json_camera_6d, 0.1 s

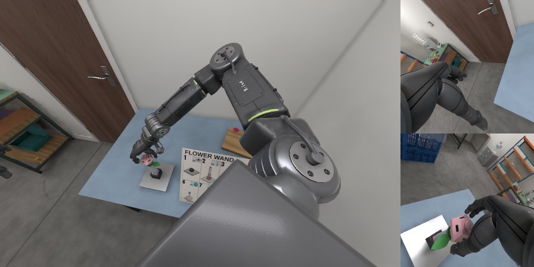R -234 108 580, 3 62 79, -97 20 -13, 64, tips 13 1 104, 20 78 105, 5 78 105, -8 33 54, -18 33 48. L -506 72 346, 0 62 78, 70 56 -45, 81, tips 13 10 103, 18 -89 104, 3 -90 105, -11 -90 102, -24 -88 86. Base. Head -44 51. Camera 742, 0 -62 -78
{"right": {"position": [-0.234, 0.108, 0.580], "rotation": [0.239, 0.759, -0.606, -0.971, 0.204, -0.127], "gripper": 0.064, "thumb": [0.013, 0.001, 0.104], "index": [0.020, 0.078, 0.105], "middle": [0.005, 0.078, 0.105], "ring": [-0.008, 0.033, 0.054], "little": [-0.018, 0.033, 0.048]}, "left": {"position": [-0.506, 0.072, 0.346], "rotation": [0.715, -0.546, 0.437, 0.700, 0.559, -0.445], "gripper": 0.081, "thumb": [0.013, 0.010, 0.103], "index": [0.018, -0.089, 0.104], "middle": [0.003, -0.090, 0.105], "ring": [-0.011, -0.090, 0.102], "little": [-0.024, -0.088, 0.086]}, "base": [0.000, 0.000, 0.000], "head": [-0.774, 0.897]}

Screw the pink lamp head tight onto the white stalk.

{"right": {"position": [-0.238, 0.104, 0.579], "rotation": [0.513, 0.674, -0.531, -0.858, 0.409, -0.309], "gripper": 0.065, "thumb": [0.012, 0.001, 0.104], "index": [0.020, 0.077, 0.105], "middle": [0.005, 0.078, 0.105], "ring": [-0.008, 0.034, 0.055], "little": [-0.017, 0.033, 0.049]}, "left": {"position": [-0.507, 0.073, 0.346], "rotation": [0.715, -0.546, 0.437, 0.699, 0.559, -0.445], "gripper": 0.081, "thumb": [0.013, 0.010, 0.103], "index": [0.018, -0.089, 0.104], "middle": [0.003, -0.090, 0.105], "ring": [-0.011, -0.090, 0.102], "little": [-0.024, -0.088, 0.086]}, "base": [0.000, 0.000, 0.000], "head": [-0.774, 0.897]}
